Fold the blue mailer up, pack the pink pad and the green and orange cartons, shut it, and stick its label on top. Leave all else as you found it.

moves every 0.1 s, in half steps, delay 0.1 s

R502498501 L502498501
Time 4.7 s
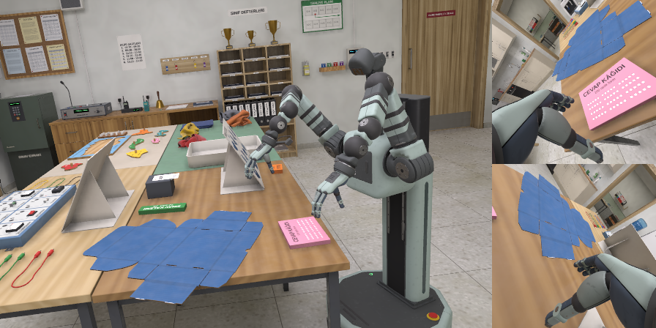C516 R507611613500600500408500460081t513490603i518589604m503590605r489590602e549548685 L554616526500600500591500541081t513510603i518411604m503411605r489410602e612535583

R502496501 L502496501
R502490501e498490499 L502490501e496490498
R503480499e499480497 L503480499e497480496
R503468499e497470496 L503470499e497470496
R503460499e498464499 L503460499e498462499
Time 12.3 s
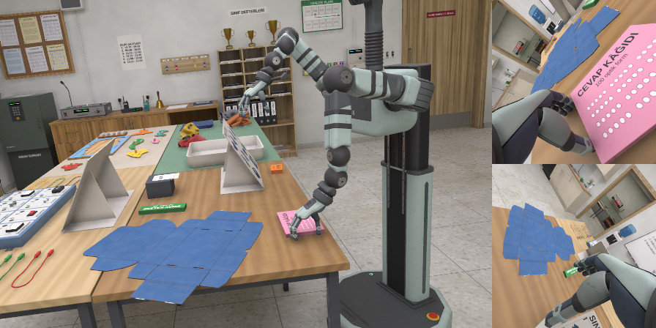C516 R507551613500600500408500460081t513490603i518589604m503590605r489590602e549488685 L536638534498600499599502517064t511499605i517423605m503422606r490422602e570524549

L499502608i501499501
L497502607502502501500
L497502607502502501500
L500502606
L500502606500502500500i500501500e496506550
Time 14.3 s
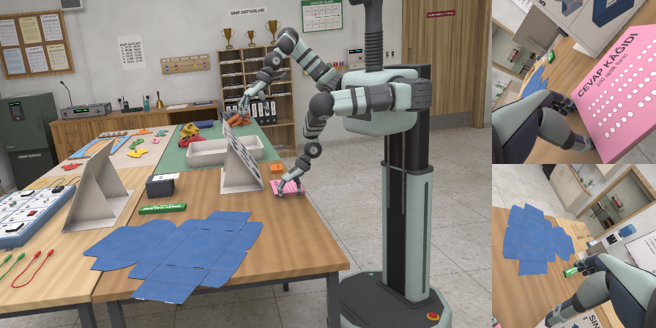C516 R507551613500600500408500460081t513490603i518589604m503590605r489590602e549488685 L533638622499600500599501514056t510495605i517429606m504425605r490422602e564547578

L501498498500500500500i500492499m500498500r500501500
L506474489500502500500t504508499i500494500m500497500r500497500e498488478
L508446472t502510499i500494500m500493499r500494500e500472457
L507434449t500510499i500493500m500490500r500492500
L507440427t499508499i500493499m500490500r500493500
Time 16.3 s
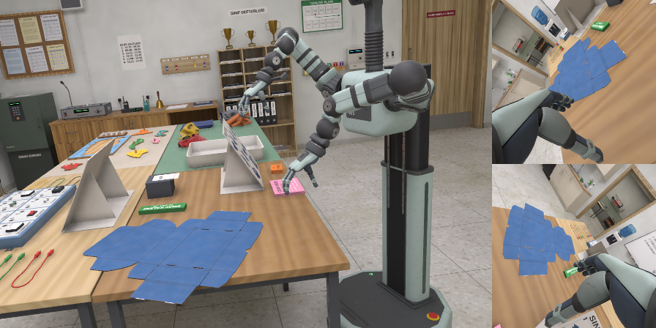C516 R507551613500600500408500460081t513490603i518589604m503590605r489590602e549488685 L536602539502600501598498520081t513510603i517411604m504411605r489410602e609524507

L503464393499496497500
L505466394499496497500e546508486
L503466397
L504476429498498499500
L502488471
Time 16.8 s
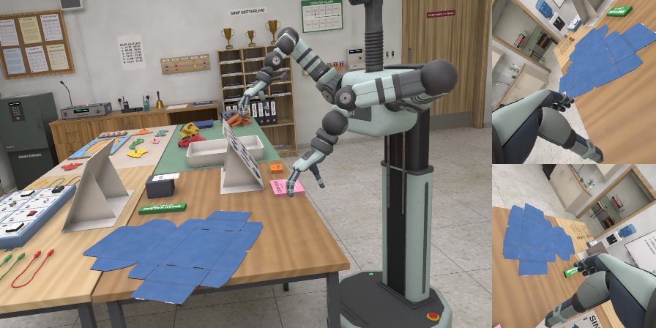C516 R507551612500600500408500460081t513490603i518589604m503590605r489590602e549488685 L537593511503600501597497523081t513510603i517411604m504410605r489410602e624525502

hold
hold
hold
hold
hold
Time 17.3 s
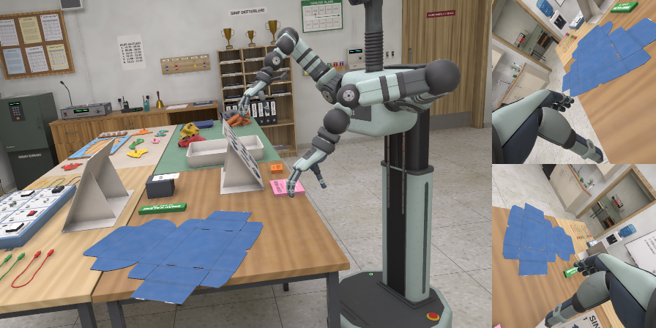C516 R507551612500600500408500460081t513490603i518589604m503590605r489590602e549488685 L537591507503600501597497524081t513510603i517411604m504410605r489410602e625525502

L503500504
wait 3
B501501498
B505506490
B511513478
B518521464
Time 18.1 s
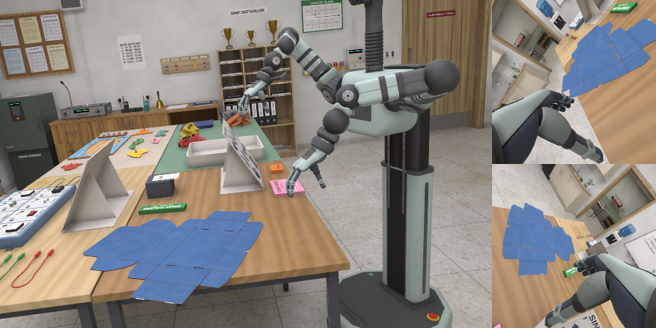C516 R507551613500600500408499461081t513490603i518589604m503590605r489590602e549488685 L536591507503600500597497523081t513510603i517411604m504410605r489410602e623525501

B525529452
B531535441
B536539433
B539542426
B541543424
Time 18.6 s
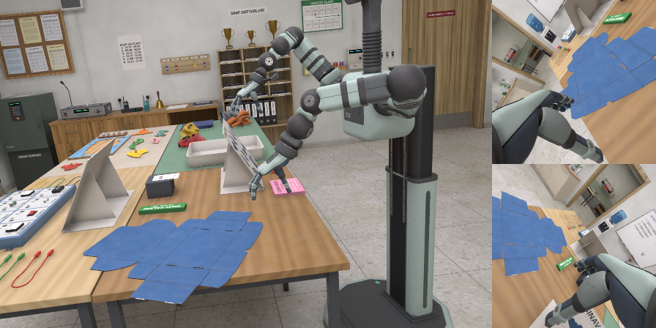C516 R499551616500600500402500478081t513490603i518589604m503590605r489590602e554488680 L508592507503600500600497504081t513510603i517411604m504410605r489410602e592525485

B541544423
B540543424
B538541427
L504496505500500500500 B535537434
B530533444
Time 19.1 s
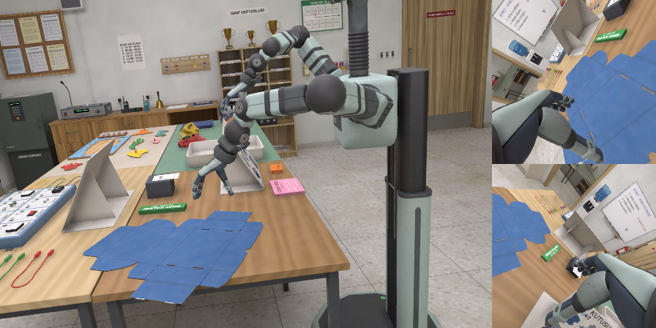C516 R488551625500600500400500506081t513490603i518589604m503590605r489590602e559488671 L467592517503600499597497477081t513510603i517411604m504410605r489410602e543525473

L504496505 B524527454
B517520466
B510512480
hold
hold
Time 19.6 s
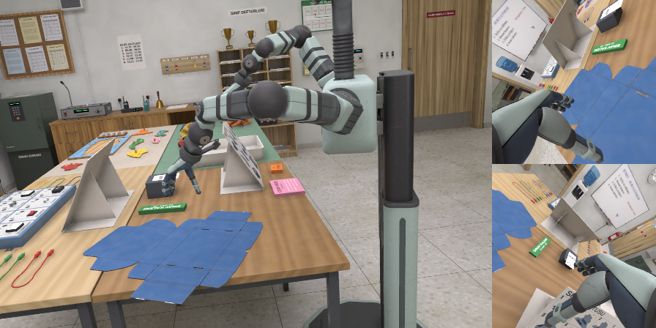C516 R483552631500600500402500521081t513490603i518589604m503590605r489590602e561488666 L446592528503600499593497462081t513510603i517411604m504410605r489410602e515525472

hold
hold
hold
hold
hold
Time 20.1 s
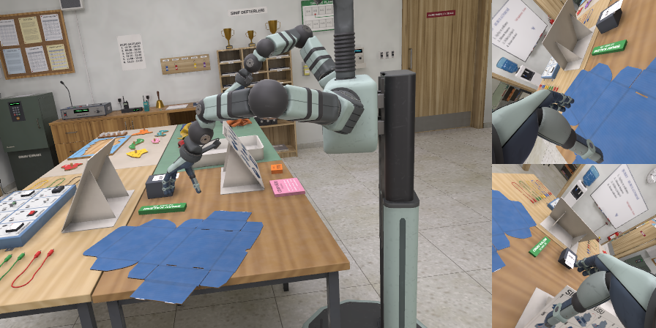C516 R484551631500600500402500521081t513490603i518589604m503590605r489590602e561488665 L447591528503600499593497462081t513510603i517411604m504410605r489410602e515525472

hold
R493536478 L493516478
R479576455499502497500 L482536454498500499500
R470596441 L475548441499500497500
R467594439499502497500 L473548440499498497500
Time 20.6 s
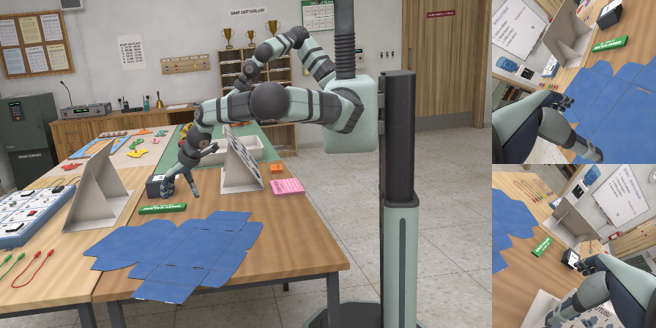C516 R482559627500600500402500521081t513490603i518589604m503590605r489590602e554489662 L445595524503600498592496462081t513510603i517411604m504410605r489410602e515527471

R472592442499502497500 L477546442499498497500
R476592444497502496500 L479542446
R477592445e425554446 L479542446498500499500
R475592446499502497500e429562446 L477544445
R473592445499502497500 L476546447499500497500
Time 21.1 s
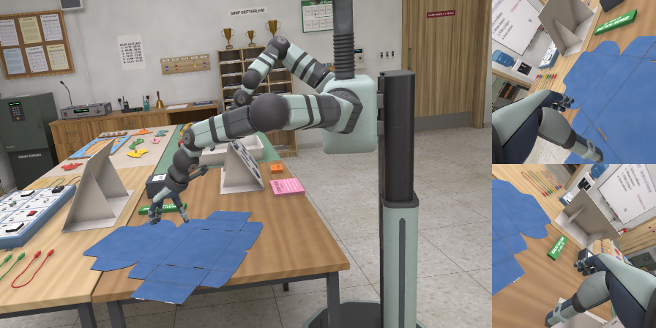C516 R473584611504600499403504523081t513490603i518589604m503590605r489590602e534498647 L437607508506600498593494463081t513510603i517411604m504410605r489410602e515532470

R473592445499502497500 L477546445499500497500
R473592445499502497500 L477542445498498499500
R473592445499502497500 L477542445498498499500
R475592446499502497500 L476544447498500499500
R475592446 L476544447499500497500
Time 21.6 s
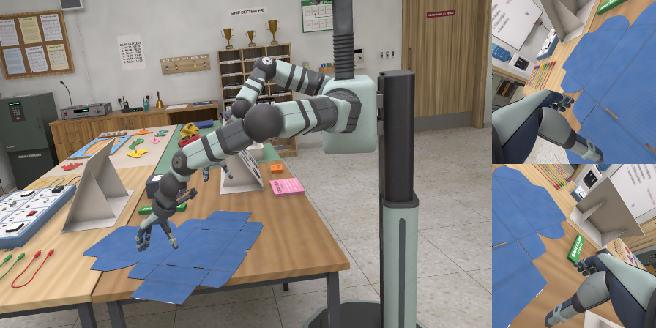C516 R465609596508600499404508525081t513490603i518589604m503590605r489590602e520516630 L431620493508600497593492464081t513510603i517411604m504410605r489410602e511538473

R473592445498502499500 L477544445
R476584448496502498500e486596441 L479540450498500499500
R487552466e494568465 L489524469
R498516490500500500500e499528486 L498506492
Re499508497
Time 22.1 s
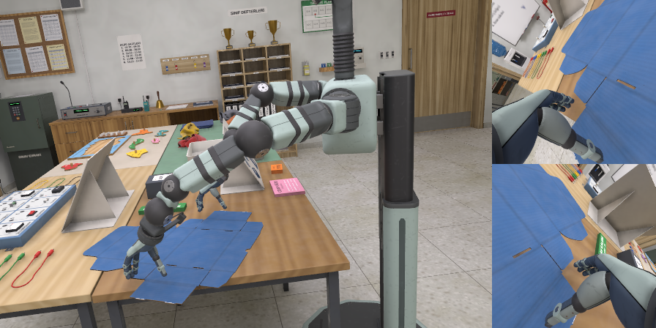C516 R458631582510599497404511526081t513490603i518589604m503590605r489590602e515537616 L424631480510599497592490463081t513510603i517411604m504410605r489410602e505548480

R505496503
hold
hold
hold
hold
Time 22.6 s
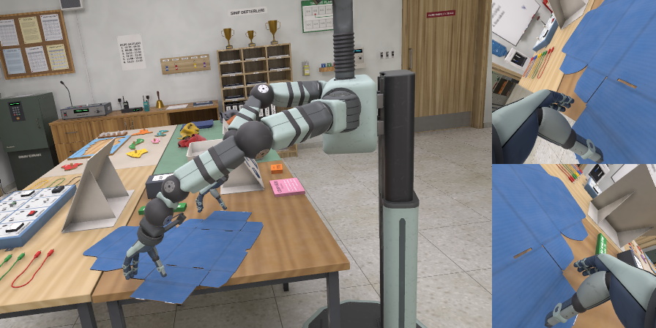C516 R458630582510599497404510526081t513490603i518589604m503590605r489590602e515538616 L424631480509600496593490463081t513510603i517411604m504410605r489410602e505548480

R504498505
hold
hold
hold
R502506501 L504504500
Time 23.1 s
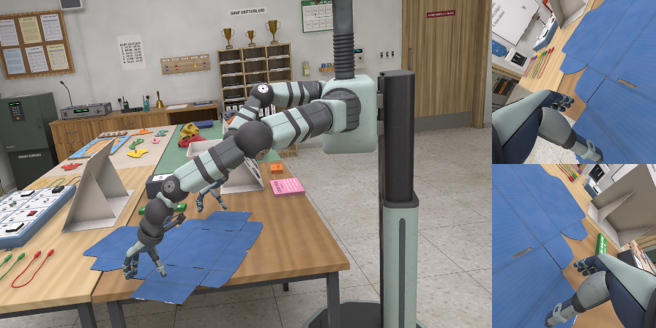C516 R458630583510599497404510526081t513490603i518589604m503590605r489590602e515538616 L424631480509600496593490463081t513510603i517411604m504410605r489410602e505548480

R502518501 L506518501
R502528501 L505528503498498499500
R503532499 L504530505
R504526502 L505524503
R504516502 L508516502
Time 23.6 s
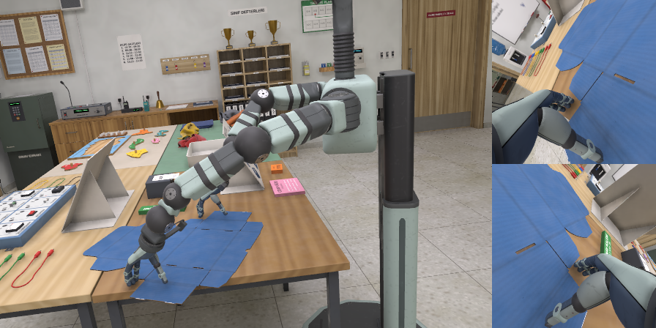C516 R458637582510599497404511526081t513490603i518589604m503590605r489590602e515542615 L424636480509600496593490464081t513510603i517411604m504412605r489410602e504552482

R504510502 L509512500
R502508501 L504508500500500496500m500499501
hold
R502506501
R507504499 L511506501
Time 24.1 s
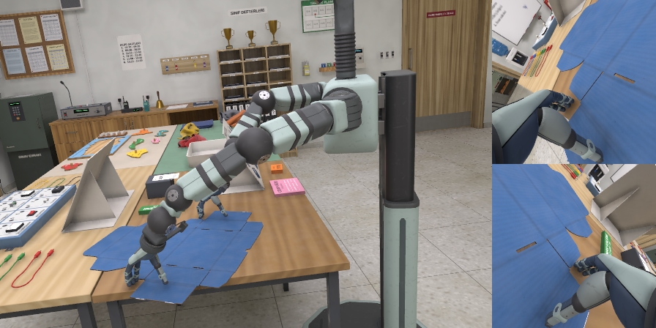C516 R458637583508600498404509526081t513490603i518589604m503589605r489590602e515543614 L424636480508600497593491464081t513510603i517411604m504411605r489410602e504553482

R515504497 L517506498
R521504495m500500501 L523504494
R526502494 L528504495
R527502496m500495502 L532502495
R524502502499498497500m500493502 L538502497500498496500m500507502
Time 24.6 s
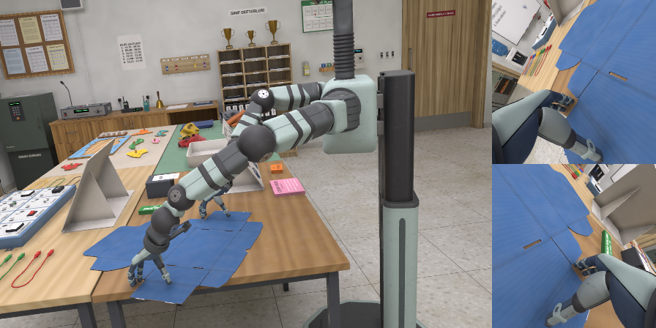C516 R462637581509600498404509526081t513490603i518589604m503595604r489590602e515542614 L427636479508600497593491464081t513510603i517411604m503405604r489410602e506551478

R521502507499496497500m500492502 L540502501500496496500m500508502
R522502510499496497500m500491502 L541502504499496497500m501508502
R522502510499496497500 L541502504497496496500m501508502
R522504510499494497500m499493502 L541502504497496496500m501507501
R524504511499494497500m499494501 L544502503500494496500
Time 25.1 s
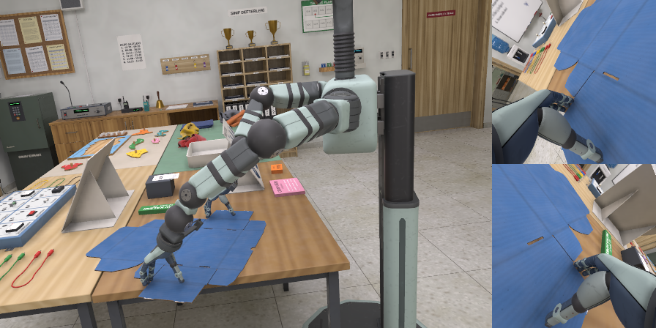C516 R466637583508600498403509523081t513490603i518590604m504590605r489590602e515540617 L436636480509600497594491468081t513510603i517410604m503409605r489410602e512546471

R527504512499494497500 L550502504500494496500i501501500m501506501
R529504513500494496500 L556502505499494497500
R529502513500494496500 L560500507499492497500
R533502515499492497500 L562500506499492497500
R534502516499492497500 L564500507501492498500i500499500m500502500
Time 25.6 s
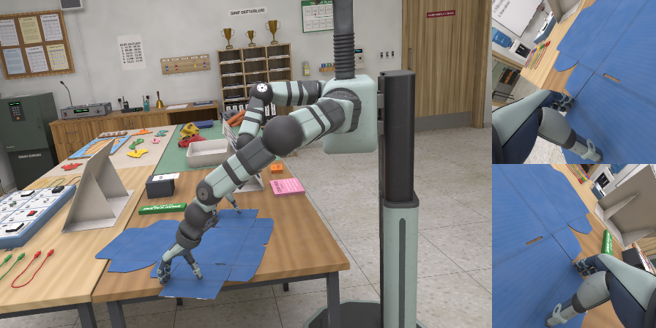C516 R471637585509600499402509517081t513490603i518589604m503589605r489590602e515537621 L448636481509600497596490474081t513510603i518412604m504413606r489410602e521544463

R534502516499490497500 L569500507501490498500
R535502514499490497500 L570498508499490497500m500501500
R537502515499492497500 L570498510499492497500
R537502515499492497500m500497501 L569498512500492500500m500500501
R535502514499490497500 L570498510500490500500m500499500
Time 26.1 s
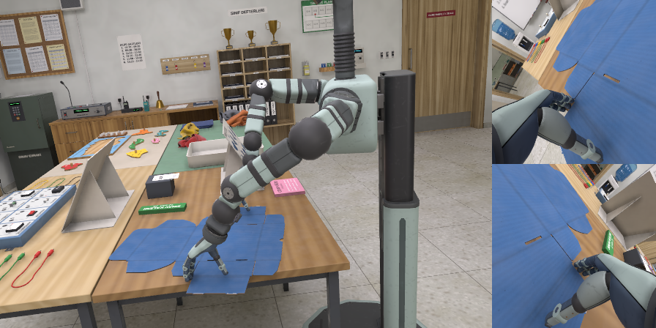C516 R479637589509600499401509509081t513490603i518589604m503588605r489590602e515534626 L465636482510599498598489481081t513510603i518410604m504413606r489410602e535545455

R535502514499490497500 L568498509501490498500m500499500
R535502514499492497500m500497501 L567498511501492498500
R535502514499492497500 L566498513500492500500
R535502514501490498500 L567500511500492500500
R535502514501490498500m500497500 L567500511500490500500m500500499
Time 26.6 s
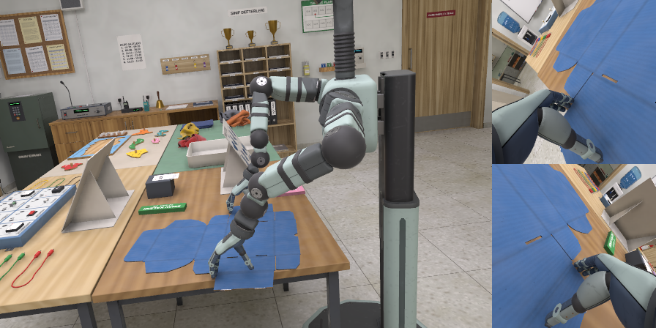C516 R487637592509600500400509501081t513489603i518589604m503589606r489590602e515532631 L482636485510599499599490489081t513510603i518410604m503411606r489410602e551550449

R536500513499490497500 L567500511500490500500
R535500512499492497500 L566498513500492500500
R533500511499492497500 L564498512499492497500m500501501
R533502511501492498500 L560498512501492498500
R528502511500492500500m500499500 L556500510500492500500
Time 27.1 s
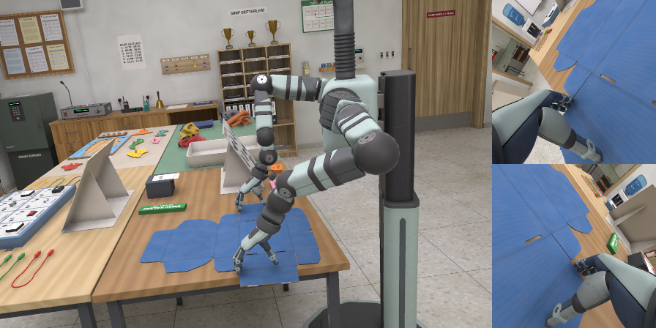C516 R495637595510600501401510493081t513489603i518589604m503588605r489590602e516530634 L499637488511599500599489498081t513510603i518410604m503410605r489410602e568555449

R527500510500492500500 L552502510500492500500
R525500509501494498500 L549502510500494500500
R523502508501494498500m500499501 L547502509500494500500
R518502505 L537502506m500502500
R512502504498498499500 L519502503499498497500
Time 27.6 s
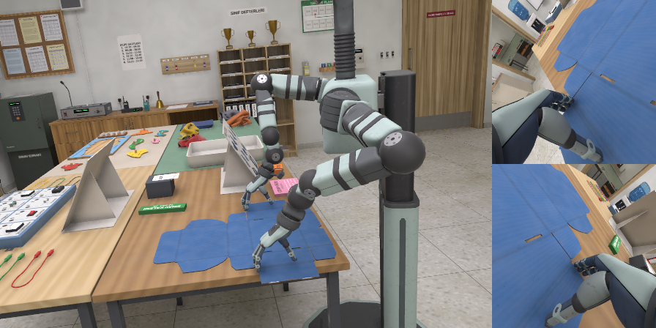C516 R501637597509600502401510487081t513489603i518589604m503590605r489590602e516529636 L511637490510600500599490504081t513510603i518410604m503409605r489410602e582556451

Lm500503501
hold
hold
R501502503501500498500 L501502503
R497502505 L494502506 B497500502
R492502511 L485502510501502498500 B494501504
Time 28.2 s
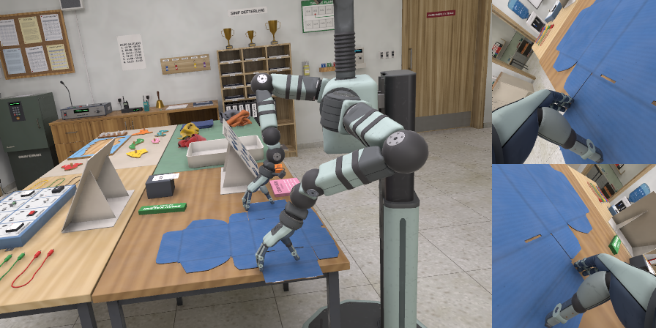C516 R502637597509600501401509486081t513489603i518589604m504590605r489590602e516529637 L512637490510599500599490504081t513510603i518410604m503410605r489410602e583556451

R489502517501502498500 L480502512m501501500 B491501505
R486502518501504498500m499499500 L475502516500504500500m502501500 B489502506
R480502521 L469502520 B487502508
R479502523499504497500 L465502522501504498500 B486502509
R478502524498504499500 L464502521501504498500 B485501509
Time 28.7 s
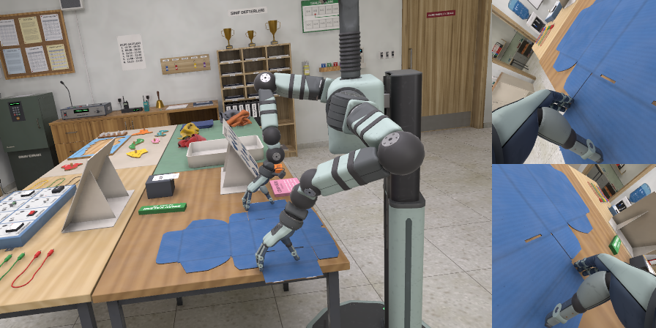C516 R502637597509600502402510486081t513489603i518589604m503590605r489590602e520529637 L512637490510599500599490504081t513510603i518410604m503411605r489410602e579556447

R478502524500504500500 L465502522501504498500m501501501 B485502509
R481502524501504498500 L468502521501504498500 B486502508
R482502520501504498500 L473502517501504498500 B488502507
R486502518 L476504515 B490501506
R489502512m500497501 L484504512 B493501505
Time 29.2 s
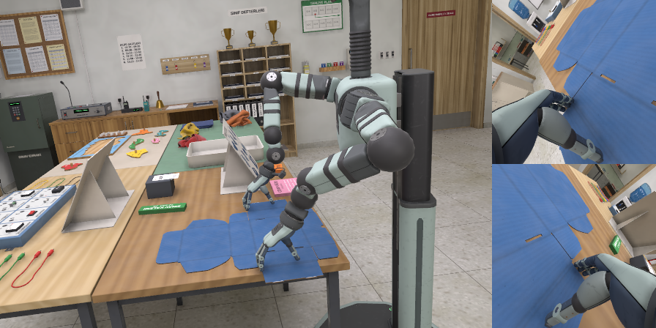C516 R502637597510600502401510486081t513489603i518590604m503590605r489590602e526528636 L512637490510599500599490504081t513510603i518410604m504409605r489410602e573552443

R494502508 L492502507501502498500 B496500503
Lm500503501
R501502503 L499504502
R500502504499502497500 L500504504 B499501500
L500502504m500503501 B498501501
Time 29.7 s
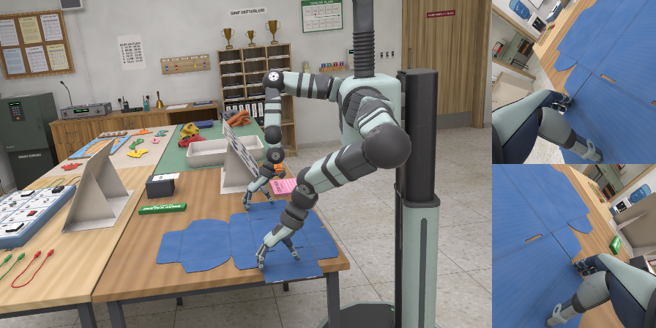C516 R502637597509600502402509485081t513489603i518589604m503589605r489590602e528528636 L512637490510600501599490505081t513510603i518410604m504410605r489410602e571550443

R499502506m500498501 L498502504499502497500 B498500502
R499502506 L495504504 B497500502
R495504509 L492504507m500503501 B496501502
R495504509501502498500 L492504507 B495501502
R495504509m500499501 L492504507501502498500 B495500503
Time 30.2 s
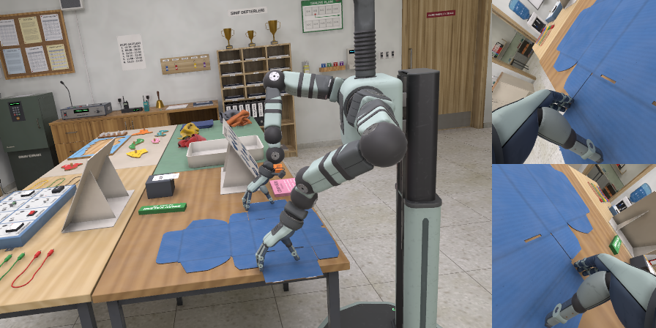C516 R502637597510600501402510485081t513489603i518589604m504589605r489590602e529528636 L512637490510600500599490505081t513510603i518410604m503411605r489410602e569549443

R493504510 L489504508 B495500504
R492504511 L488504510 B494501504
R491504513499502497500 L485504510499502497500 B493501504
R491504513 L485504510 B493501504
R491504513501502498500m500499500 L484504512501502498500 B493501505
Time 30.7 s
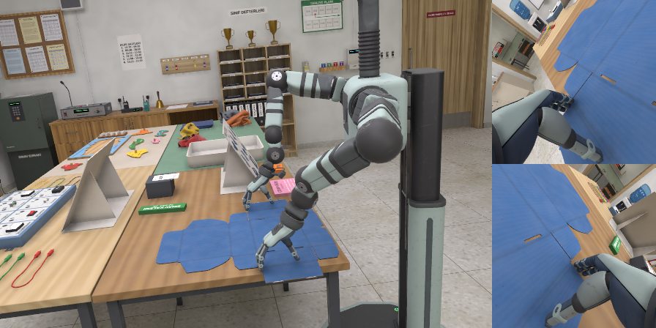C516 R502637597509600501402509485081t513489603i518589604m504589606r489590602e531528636 L512637490509600500599491505081t513510603i518410604m503410605r489410602e567547443

R488504514501504498500 L482504513502504496500 B492501505
R488504514 L480504512 B491501505
R487504516 L480504512 B491502505
R487504516499502497500 L481504515499502497500 B491502506
R486504518m499499501 L478506515499504497500 B490501506
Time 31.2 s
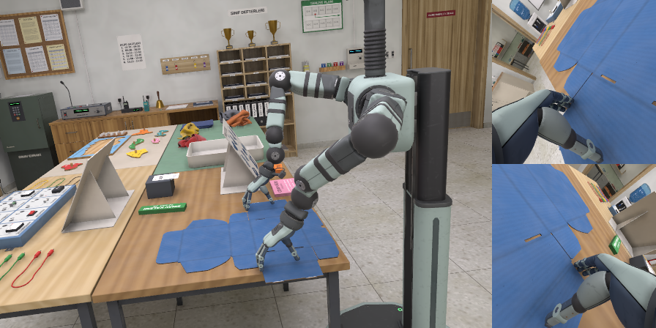C516 R502637597509600502401509486081t513489603i518589604m504590605r489590602e534528635 L512637490510600500599490505081t513510603i518410604m503410605r489410602e565544444

R486504518501504498500 L476506515 B490501506
R486504518 L478506515m500502501 B490501506
R483504518 L476506515502504496500 B490502507
R483504518499504497500 L475506516 B489502507
R483504518 L474506515 B489501507
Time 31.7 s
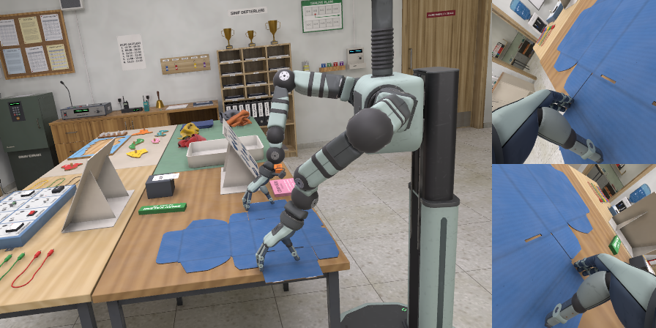C516 R502637597509600502402509485081t513489603i518589604m503589605r489590602e538528634 L512637490509600500599491505081t513510603i518410604m503410605r489410602e564542446

R483504518 L475506516499502497500 B489501507
R482504520501502498500 L475506516499504497500 B489502507
R482504520501504498500m500501500e501510512 L474506515500504496500m500502501 B488502506
R483504518m500501500 L474506515 B488501507
R482504520499504497500 L475506516500502496500 B489501507
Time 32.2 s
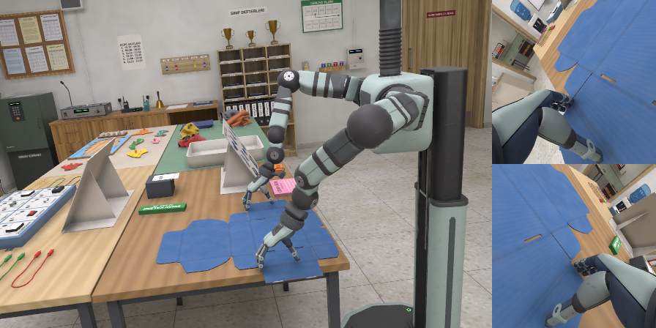C516 R502637597509600502401509486081t513489603i518589604m503589606r489590602e543529633 L512636490509600500599491504081t513510603i518410604m504411605r489410602e564540448

R482504520 L474508518499504497500 B489502507
R482504520501504498500 L474508515 B489502506
R483504518 L474508515502504496500m500502501 B489501507
R483504518 L476508515 B489501507
R483504518499504497500 L477508517500502496500 B489502507
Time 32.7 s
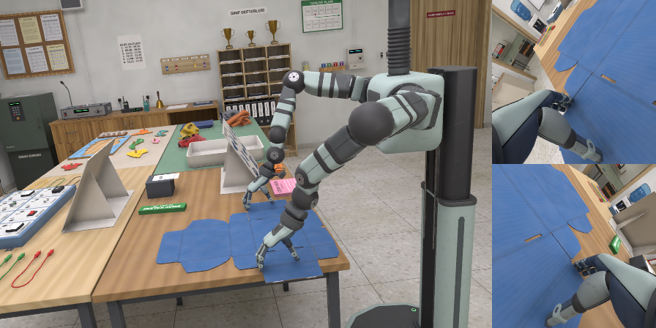C516 R502637597509600502401509486081t513489603i518589604m504590605r489590602e547529631 L512636490509600500600491504081t513510603i518410604m503411605r489410602e566539451

R483504518 L478508515500502496500 B490502506
R484506517 L479508514500504496500 B490501506
R484506517500502500500 L477508513 B490501506
R487506516501504498500 L479508514500502496500 B490501506
R487504516 L479508514500502496500 B491501506
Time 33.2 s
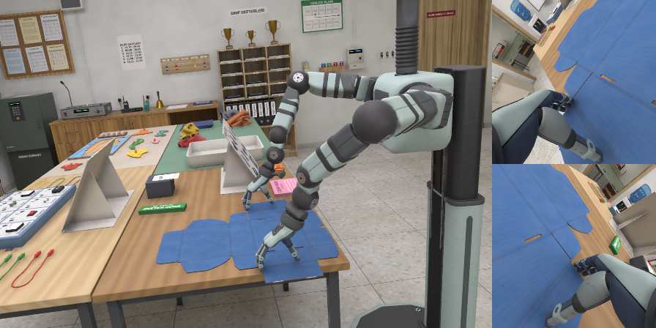C516 R502637597509600501402509485081t513489603i518589604m503589605r489590602e551530630 L512636490509600500600491505081t513510603i518410604m503410605r489410602e568539453

R487504516499502497500 L482508513500502496500 B491501505
R488506514499502497500 L483508511500502496500 B492501505
R488506514501502498500 L484508512500502496500 B492501505
R491506513501502498500 L485510510500504496500 B493501505
R491504513 L485510510 B493501504
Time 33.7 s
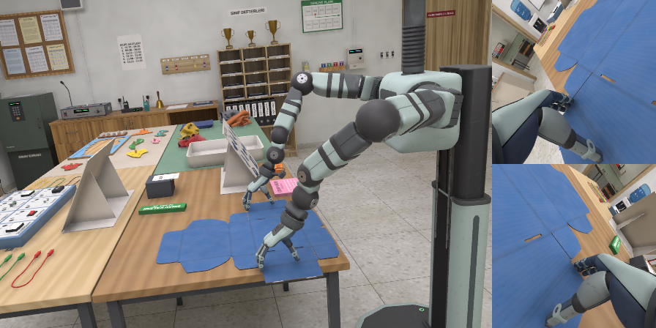C516 R502637597509600501401509485081t513489603i518589604m503589605r489590602e554531628 L512636490509600500599491505081t513510603i518410604m503410605r489410602e571539456

R492504511499502497500 L488510510 B494501504
R491504509 L489508508 B494501503
R493506510501502498500 L492510507500502496500 B495501503
R494506508 L493510505 B495501503
R496504507 L494510506 B496501502
